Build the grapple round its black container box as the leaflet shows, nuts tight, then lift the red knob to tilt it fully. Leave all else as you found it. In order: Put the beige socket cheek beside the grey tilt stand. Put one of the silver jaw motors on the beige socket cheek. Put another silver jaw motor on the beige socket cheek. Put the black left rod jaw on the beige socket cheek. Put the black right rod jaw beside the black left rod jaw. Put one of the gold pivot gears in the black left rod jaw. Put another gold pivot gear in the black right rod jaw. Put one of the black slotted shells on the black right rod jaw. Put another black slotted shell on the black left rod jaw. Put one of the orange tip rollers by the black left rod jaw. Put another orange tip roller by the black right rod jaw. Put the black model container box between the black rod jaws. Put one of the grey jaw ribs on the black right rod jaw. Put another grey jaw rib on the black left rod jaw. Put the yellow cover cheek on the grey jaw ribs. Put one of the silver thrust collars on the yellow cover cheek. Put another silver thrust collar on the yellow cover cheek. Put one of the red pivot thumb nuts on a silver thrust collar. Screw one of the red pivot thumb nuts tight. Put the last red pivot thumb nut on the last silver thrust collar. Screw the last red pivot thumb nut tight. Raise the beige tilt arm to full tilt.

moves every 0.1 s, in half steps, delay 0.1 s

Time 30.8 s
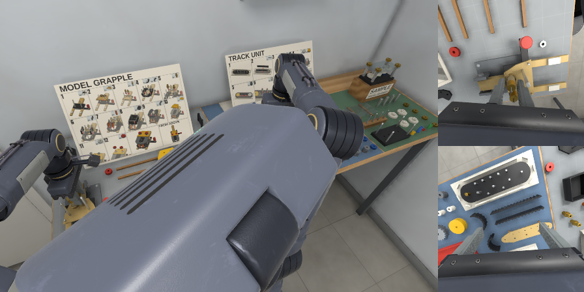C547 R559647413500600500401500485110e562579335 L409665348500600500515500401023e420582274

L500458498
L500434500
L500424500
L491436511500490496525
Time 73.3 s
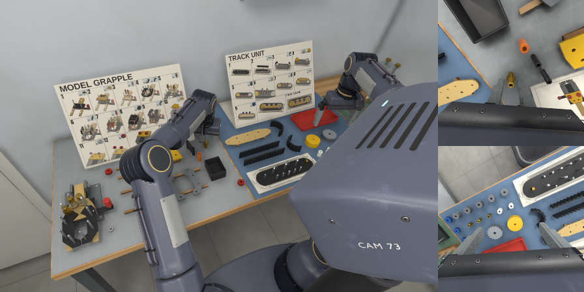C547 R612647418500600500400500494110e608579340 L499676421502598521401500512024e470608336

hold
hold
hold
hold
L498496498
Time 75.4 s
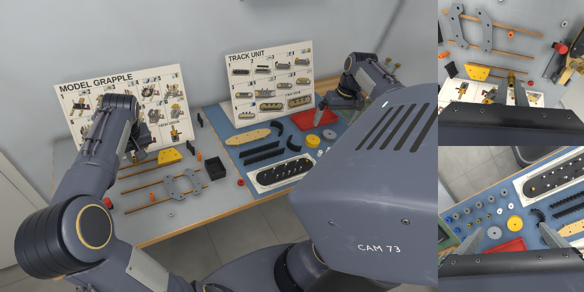C547 R612647418500600500400500494110e608579341 L439646366488598517419500442013e459581281

L412474417498470500500
L412474417500468500500
L410476415500466500500
L419486424500468502500
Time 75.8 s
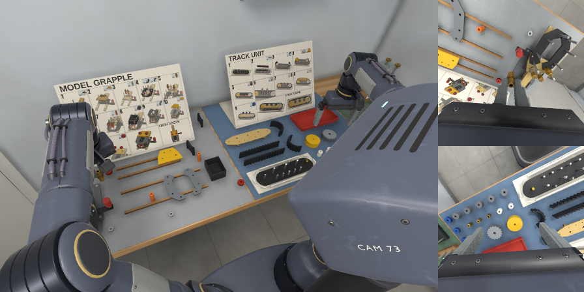C547 R612647418500600500400500494110e608579341 L422641350485598514433501426013e463579271

L445510446500480502500
L473530473500492500500
L491524489
hold
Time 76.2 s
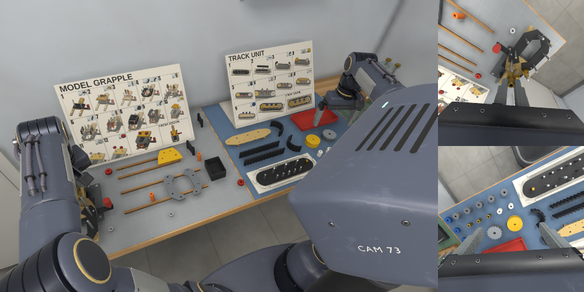C547 R612647418500600500400500494110e608579341 L414645343484598513441500420013e464579269

hold
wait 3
L502500500
hold
hold
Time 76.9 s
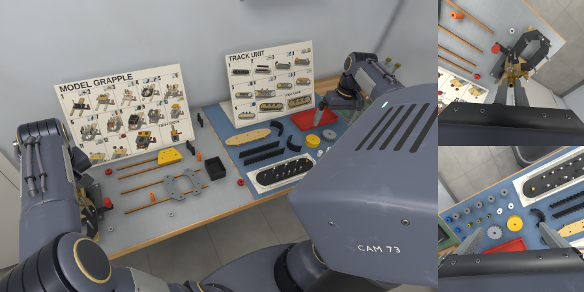C547 R612647418500600500400500494110e608579341 L414645343483598513441500420013e464579269

L502498498
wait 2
L500502498
L498504498
L498510498
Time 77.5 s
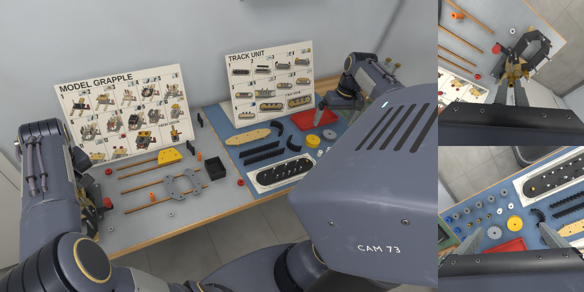C547 R612647418500600500400500494110e608579341 L414646343483598513441500420013e464579269

L500512498
hold
L500500498
hold
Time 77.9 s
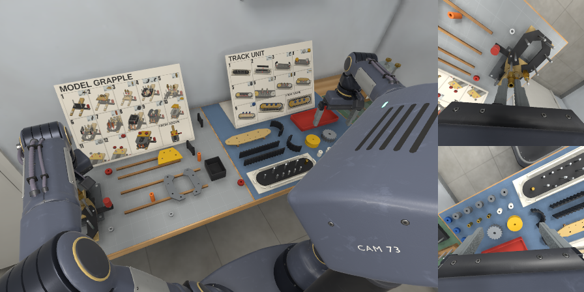C547 R612647418500600500400500494110e608579341 L414648343483598513441500420012e463579269

hold
L502520498
L502542498
L500554498
L500552498
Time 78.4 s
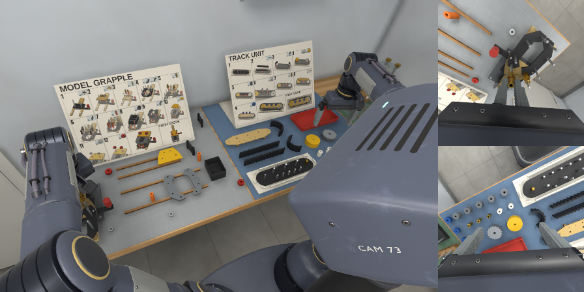C547 R612647418500600500400500494110e608579341 L414654343483598513441500420012e462579270

L500544498
L500532498
L500516498
hold
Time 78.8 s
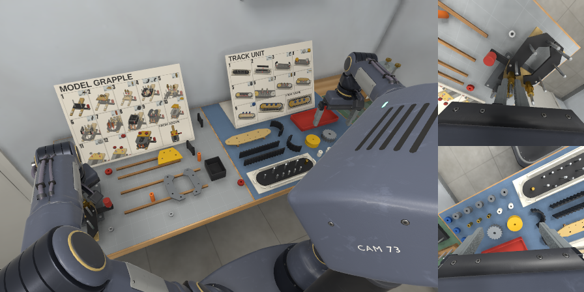C547 R612647418500600500400500494110e608579341 L414662343483598513441500420012e461580271

hold
L500502498500500500510
L500502498500500500507
hold
hold
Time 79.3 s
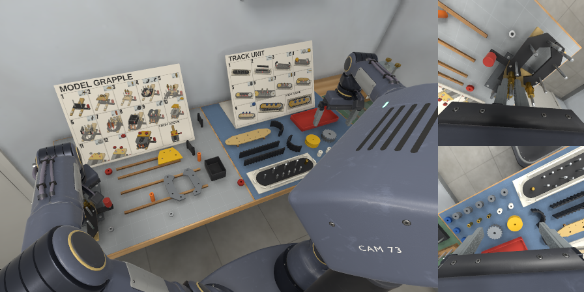C547 R612647418500600500400500494110e608579341 L414663343483598513441500420022e461580271

L502484498
L502458498
L510434501
L523420508500502500500
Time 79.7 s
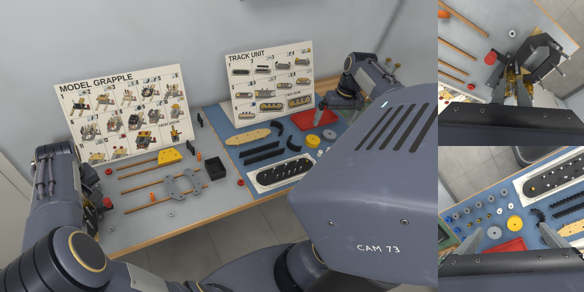C547 R612647418500600500400500494110e608579341 L415655343483598513441500420019e463579269

L552440523502506504500
L585474539507510509500
L610498549509512511500
L614506550509514511500
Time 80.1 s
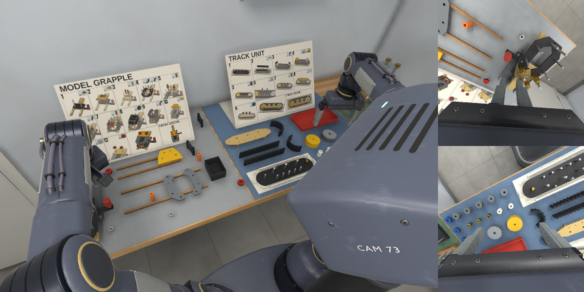C547 R612647418500600500400500494110e608579341 L431647351479596518435500424019e466578267

L613508556511514511500
L606508563511514509500
L601508572511514509500e477508552
L598508584511514509500e475512570
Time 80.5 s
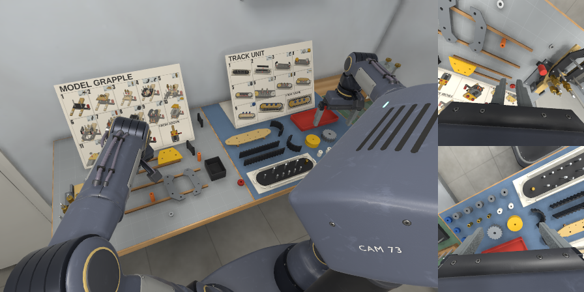C547 R612647418500600500400500494110e608579341 L453649363474593526428500430019e464578273

L588508587511514509500
L587508593513516509500
L581508599513516509500
L568506607515514510500
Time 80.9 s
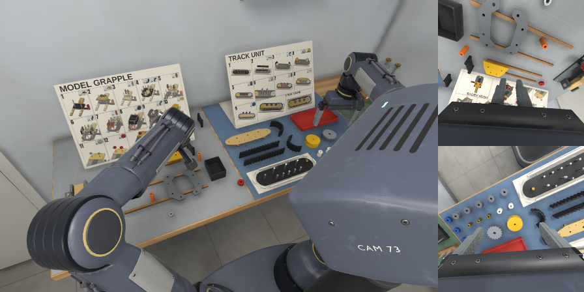C547 R612647418500600500400500494110e608579340 L474651387470587538420500440019e463582293

L557506614515514510500
L551508618513516507500
L542508621513516507500
L530506622515514508500e525546589
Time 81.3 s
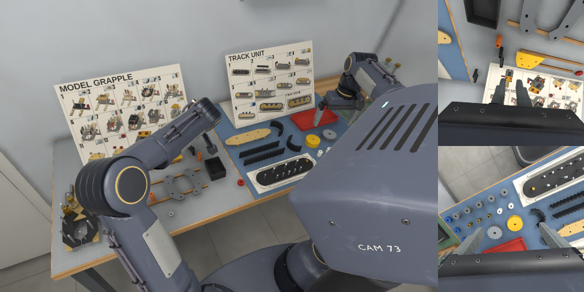C547 R612647418500600500400500494110e608579340 L486653413470581550414500449019e469589315

L522506627515514508500e525554589
L511506630515514508500e530562585
L505506627515514508500e532566578
L504506623515514508500e535572574
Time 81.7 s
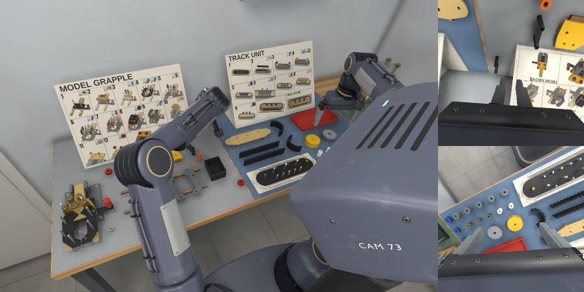C547 R612647418500600500400500494110e608579340 L491655437471575559410500457019e475602334

L502522605514512505500
L497546566
L495558532
L493556509
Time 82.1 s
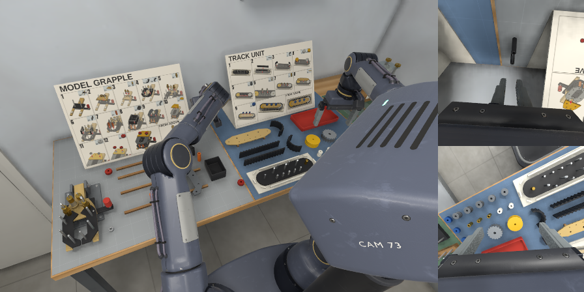C547 R612647418500600500400500494110e608579340 L492664457473570566407500463019e481615345

L494542499
hold
hold
L496498498
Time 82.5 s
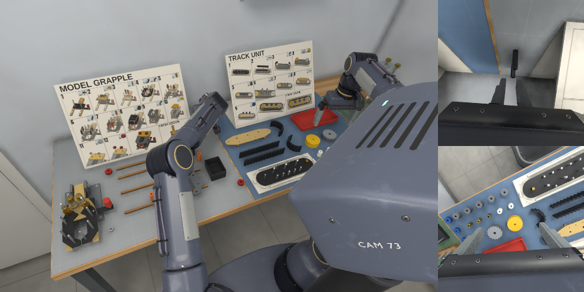C547 R612647418500600500400500494110e608579340 L492670458473570566407500463019e481616345

hold
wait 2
L496498496
hold
hold
